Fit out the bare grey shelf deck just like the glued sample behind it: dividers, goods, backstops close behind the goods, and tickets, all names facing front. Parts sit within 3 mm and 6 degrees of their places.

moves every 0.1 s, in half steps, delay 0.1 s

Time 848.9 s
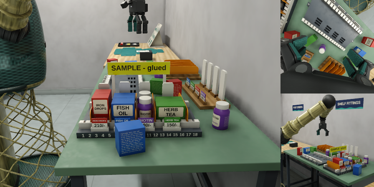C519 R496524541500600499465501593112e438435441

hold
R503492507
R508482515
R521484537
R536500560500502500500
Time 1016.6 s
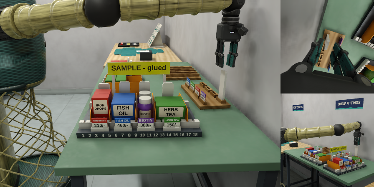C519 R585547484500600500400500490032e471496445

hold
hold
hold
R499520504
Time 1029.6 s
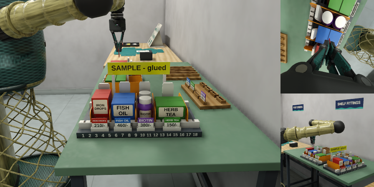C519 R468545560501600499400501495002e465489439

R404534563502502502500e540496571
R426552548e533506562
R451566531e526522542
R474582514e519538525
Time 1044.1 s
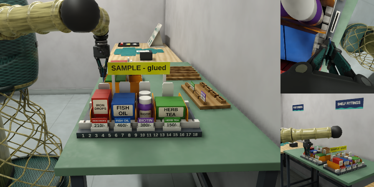C519 R449577554501600499400501496002e455500436

R500520500
R500514500
hold
hold
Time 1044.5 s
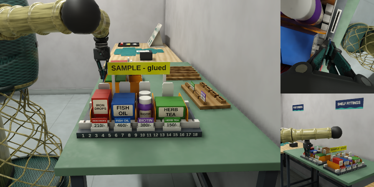C519 R449580554500600500400500496002e456501436

R500500500500500500510
R500500500500500500507
hold
hold
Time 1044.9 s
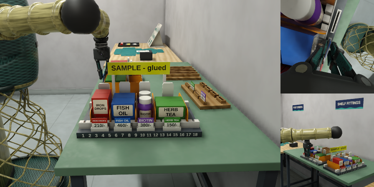C519 R449580554501600500400501496013e455501436

hold
hold
hold
R498480500e497498493
R498454500e495484495
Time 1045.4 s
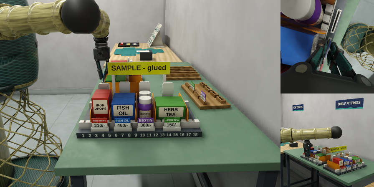C519 R449579554501600500400501496013e455501436

R500428500e493470493
R507410497e489458492
R524410485e481460479
R547420471e473470466
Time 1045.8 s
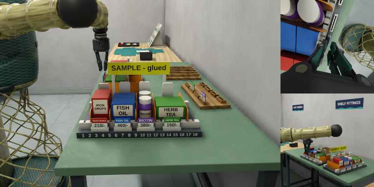C519 R450566554501600500400501496013e454495434

R573438456e468484457
R593452443e466492457
R602470438500498500500e468500459
R604480437500498500504e473510464
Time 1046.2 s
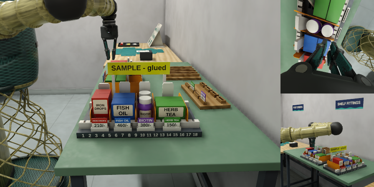C519 R464551545500600500400500496013e447491425

R607490435498498500500e480512473
R607496433498498500505e483512477
R609502435498498498500
R609504435498498498503
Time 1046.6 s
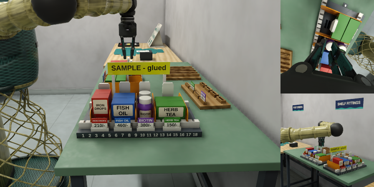C519 R487548530499600500400499494021e442493419

R609504433
R607504435500498498503e500510498
R607504435e507514505
R609506433498498498500
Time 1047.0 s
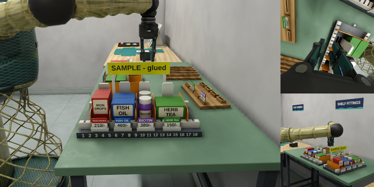C519 R511549516499600500400499493027e441494418

R609508435
R606510437498498498500
R606514437e524512528
R607520435499498496500
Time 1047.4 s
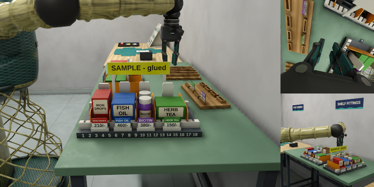C519 R534550501499600500400499491027e444495421

R604530437
R600538442498498498500
R582554453e530524541
R562566465e527532534
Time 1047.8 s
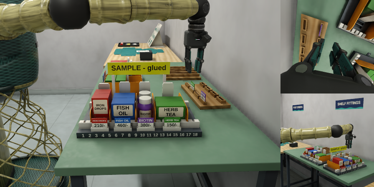C519 R556556487499600501401499490027e451497430

R535564479e513528518
R513550494e503522505
R502530500
R500510502
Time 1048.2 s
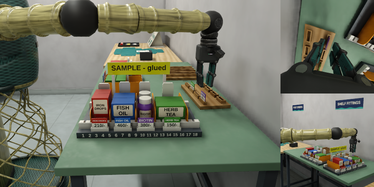C519 R565568482499600500401499490027e455503435

hold
hold
hold
R497510504
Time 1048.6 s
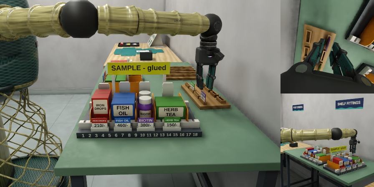C519 R565570482500600500401500490027e455504435

R497520504498500500500
R498526502
R498526502
R498526502
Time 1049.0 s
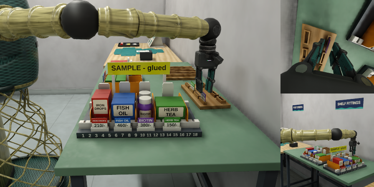C519 R565575482500600499401500490027e455505435

R498524502
R500516502
R500508502
hold
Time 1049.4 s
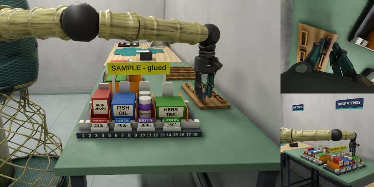C519 R565579482500600499401500490027e455506435

hold
R498498500498500500473
hold
hold
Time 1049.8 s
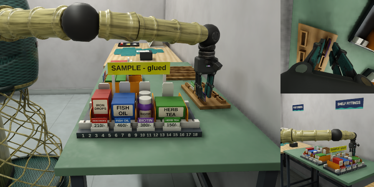C519 R565579482500600498401500490017e455507435

hold
hold
hold
R500478502
R497452504e495486495
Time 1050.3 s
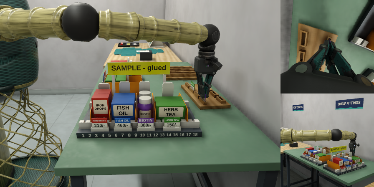C519 R565579482500600498401500490002e455506435

R491424505e493480491
R480410509
R456410524
R430418536
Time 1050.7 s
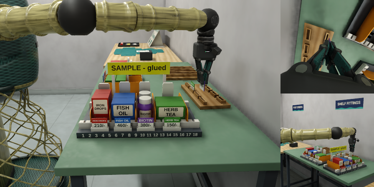C519 R562563484501600498401501490002e454502433

R407434543502502500500e463480450
R394450549e461486450
R385466552e462492454
R385474556499502504500e465496461
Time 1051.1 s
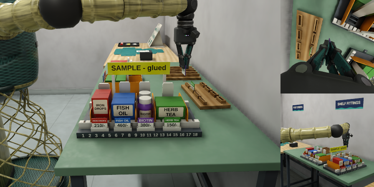C519 R542550493502600499400502491002e445496423

R382482557
R380486557502502502500
R383488555502502502500
R383490553e481504479
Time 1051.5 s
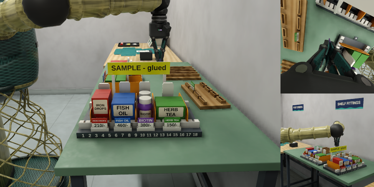C519 R516547505502600499400502492002e438494415

R383492555501502504500
R383494555501504504500
R383494555
R383496555500502502500e498498498
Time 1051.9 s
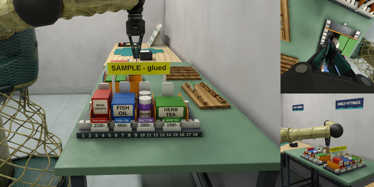C519 R491545517501600499400501494002e434494411

R382502557502502502500
R382508557502502502500
R385520554
R393532551e521502521
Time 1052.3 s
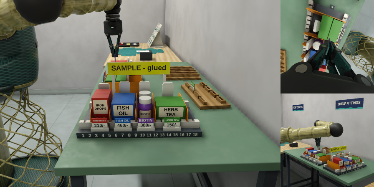C519 R463547530502600499400502496002e436491413

R415550540502502502500e521512521
R443566528e519520519
R472582514e514532512
R491590505e509538505
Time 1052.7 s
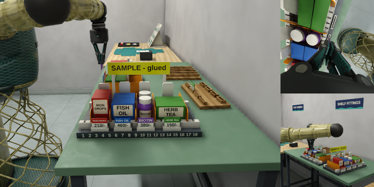C519 R450558536501600499400501496002e439494416

R498578500e504534501
R498556500500500500500
R498528500
R500512502
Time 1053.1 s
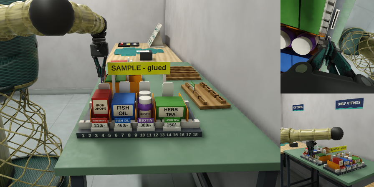C519 R450573535500600499400500496002e441500417

hold
hold
hold
R502502498
R505508497
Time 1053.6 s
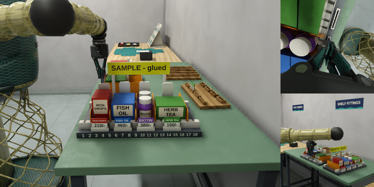C519 R450573536500600500400500496002e441501417

R502512498
R500512500
R500512502
R498514502
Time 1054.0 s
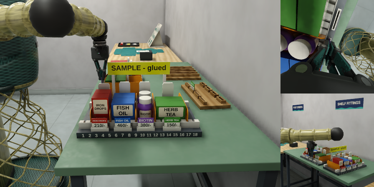C519 R450576535500600500400500496002e441501416

R498522500
R500528500
R500528500
hold
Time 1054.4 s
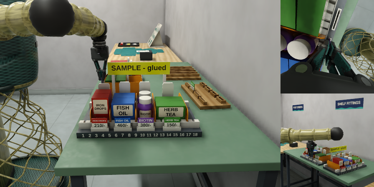C519 R450576535501600499400501496002e441501417

hold
R500512500
R500500498e498506498
R500488498
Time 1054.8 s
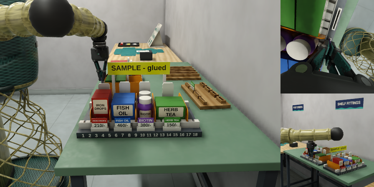C519 R450576535501600500400501496002e441501417

R498478500
R498480502
hold
hold
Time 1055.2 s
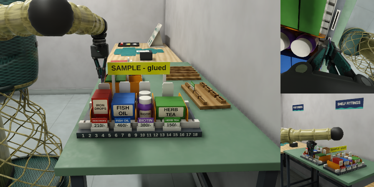C519 R450573535500600500400500496002e440501416

hold
hold
R497504504
R497510504
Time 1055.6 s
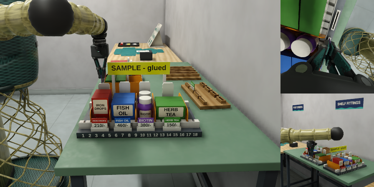C519 R450573535500600500400500496002e440501416

R498514502
R498512502
R496508499
R496502497
